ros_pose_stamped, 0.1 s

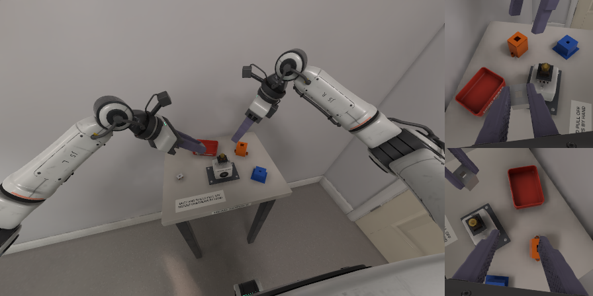R 551 -171 932, 23 34 -91, 79 -61 -3, 61. L 528 -22 917, 25 -63 -73, -93 -36 0, 25. Base. Camera 150 -18 1269, 70 -16 -70, -22 -98 0
right_pose: {position: {x: 0.5511, y: -0.1711, z: 0.9321}, orientation: {x: -0.879, y: -0.426, z: -0.184, w: 0.107}}
right_gripper: {position: 0.0615}
left_pose: {position: {x: 0.5279, y: -0.0218, z: 0.9171}, orientation: {x: 0.768, y: -0.526, z: 0.301, w: 0.207}}
left_gripper: {position: 0.0250}
base: {forward: 0.0000, left: 0.0000, turn_left: 0.000}

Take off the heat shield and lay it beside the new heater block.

right_pose: {position: {x: 0.5354, y: -0.1473, z: 0.9369}, orientation: {x: -0.907, y: -0.395, z: -0.125, w: 0.072}}
right_gripper: {position: 0.0385}
left_pose: {position: {x: 0.5372, y: 0.0027, z: 0.8745}, orientation: {x: 0.797, y: -0.482, z: 0.312, w: 0.190}}
left_gripper: {position: 0.0158}
base: {forward: -0.0001, left: 0.0000, turn_left: 0.000}
